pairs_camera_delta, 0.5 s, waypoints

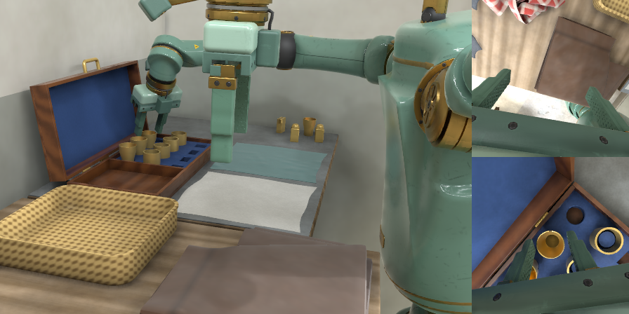R -215 -69 1354, -29 78 56, 77 -16 62, 47. L -5 -24 593, -5 95 29, 14 -28 95, 110. Base. Camera 411, 5 -95 -29

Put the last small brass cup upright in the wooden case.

R: position x=+66 y=-49 z=+22 rotation rx=-1.6 ry=+6.8 rz=+1.7 | L: position x=+0 y=+0 z=+0 rotation rx=+0.0 ry=+0.0 rz=+0.1 | base forward=+0 left=+1 turn_left=+0.0
